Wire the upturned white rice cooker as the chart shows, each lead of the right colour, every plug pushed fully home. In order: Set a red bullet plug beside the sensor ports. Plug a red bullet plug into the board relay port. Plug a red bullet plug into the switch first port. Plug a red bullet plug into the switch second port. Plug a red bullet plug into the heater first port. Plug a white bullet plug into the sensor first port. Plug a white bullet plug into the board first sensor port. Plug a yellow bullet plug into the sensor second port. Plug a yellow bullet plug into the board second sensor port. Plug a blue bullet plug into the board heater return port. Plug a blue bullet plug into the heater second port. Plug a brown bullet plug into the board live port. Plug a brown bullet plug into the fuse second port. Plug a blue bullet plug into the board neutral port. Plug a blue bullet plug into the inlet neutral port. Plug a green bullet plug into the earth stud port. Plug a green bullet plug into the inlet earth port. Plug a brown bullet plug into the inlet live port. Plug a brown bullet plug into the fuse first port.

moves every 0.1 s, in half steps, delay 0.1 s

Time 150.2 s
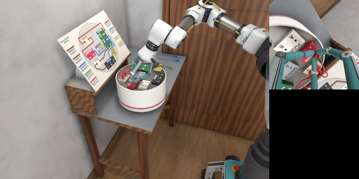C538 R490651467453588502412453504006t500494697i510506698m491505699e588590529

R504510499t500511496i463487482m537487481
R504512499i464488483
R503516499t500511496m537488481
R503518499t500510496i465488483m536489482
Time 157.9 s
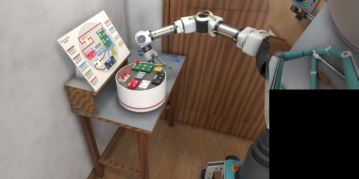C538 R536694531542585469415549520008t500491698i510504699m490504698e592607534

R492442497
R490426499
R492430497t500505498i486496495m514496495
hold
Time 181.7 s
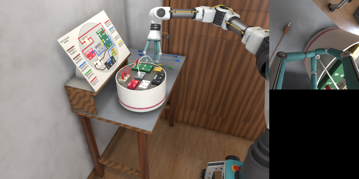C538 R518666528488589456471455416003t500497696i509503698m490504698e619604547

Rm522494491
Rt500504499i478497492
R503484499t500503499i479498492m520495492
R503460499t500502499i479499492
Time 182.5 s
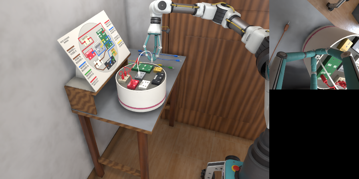C538 R518654528487590457468456416004t500497697i509504698m490505699e619601546

R486362449510556495500t500500501m520497492
R467372434509568497500i481499493
R441394425509574499500t500499500e469444479
R411426419506574502500t500499500i484500495m517498494e445444469
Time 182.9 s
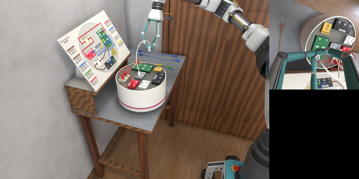C538 R514632521478592468443461428004t500496698i509504698m490505698e619592545

R402478429505566504500t500497500i486500495m514499495
R411536445503552503500t500505498i487494495m513493495
R436576466501536504500t500507497i485493494m515492494
R466592482t500507497i485493494
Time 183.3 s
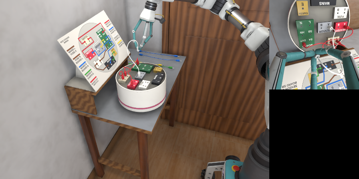C538 R500628512468593480422462449005t500496697i510504698m490505698e610585540

R488584492m516494494
R499568496i484494494
R504546495t500505498e506516506
Ri484495494e503508503
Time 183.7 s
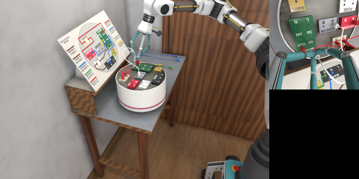C538 R495644510465592482419461456003t500497696i510503698m490504698e609591541

R502508494
Rt500507498i484493494m516493494
hold
hold
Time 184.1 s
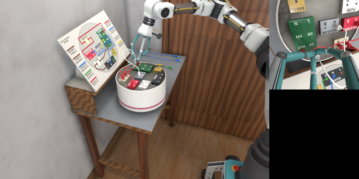C538 R496646510465592482419461456003t500497697i509502698m490504698e610591541

Rm517493494
Ri484494494m516493494
Rt500506498i485495495m515494495
R501498496503500499500t500505498i486495495m514494495
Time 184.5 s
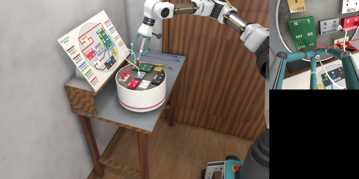C538 R496646510465592482419461456003t500497697i510503698m490504698e610591541

R497498495503500497500t500504499i487496496m513495496
R497502495t500503499i489496496m511496496
R497506497t500502500i490497497m510496497
R501510498501500498500t500501500i491498497m509497497
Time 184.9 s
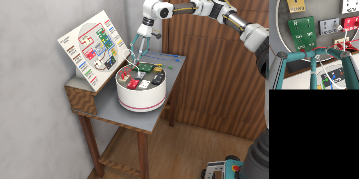C538 R495646510466593483419463456004t500497697i510503699m490504699e608591541

R502510501i493499498m507498498
R503512499t500499500i494499498m506499498
R503512499t500499501i495500499m505499499
R501510496t500498501i496500499m504500499
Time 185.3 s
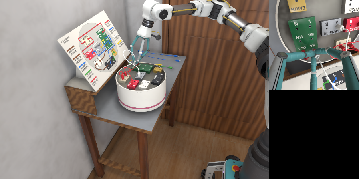C538 R495649510467593483418463456005t500496698i510503699m489504699e608592541

R501508496
R501506496i496500499m504500499
Ri497501499
Rt500495501i498502500m503500500
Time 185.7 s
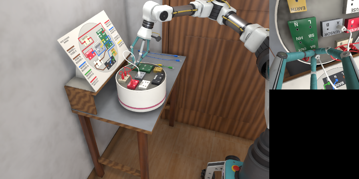C538 R495650510467593484418463456006t500495698i510503699m489505699e608592541

Rt500494501
Rt500494501m504500500
Rt500496501
Ri497500500m505499499
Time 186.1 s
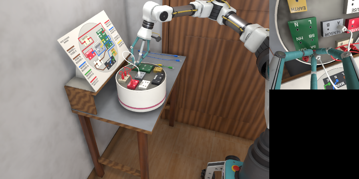C538 R495650510467593484418463456011t500489699i511505700m489506700e608593541

Ri496500500m505499499
R505498497m505499499
R508498496i495500499m506499498
R508500496t500500501i494500499
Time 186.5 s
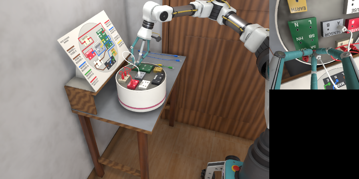C538 R496650510467593483418463456011t500489700i511506700m489506700e608593541

R506502496
R503504497i494499498
R501506496i493499498m507498498
hold
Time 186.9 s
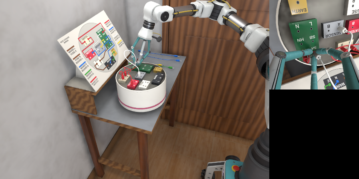C538 R496651510467593484418463456011t500489700i511506700m490506700e609593541

Rt500501499i493498497
Rm508498498
Ri492498497
Ri492498498
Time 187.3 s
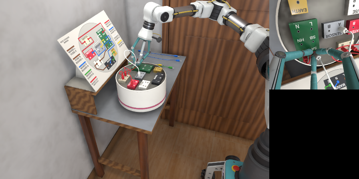C538 R496651510467593483418463456010t500490700i510506700m489505700e609593541

Rm509498498
Ri492497498
R504500495m510498498
R506502496i491497497
hold
R503504497i491497497m511498497
